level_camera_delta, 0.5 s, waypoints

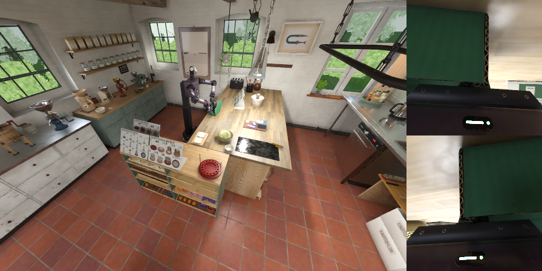R 145 1197 1991, 61 71 -34, 49 -1 87, 10. L 247 1200 2174, 60 73 -33, 48 0 88, 9. Base. Camera 1226, -2 64 77, 100 2 0

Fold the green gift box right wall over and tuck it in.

R502518499499500499499 L501509499498500497499 B500500500
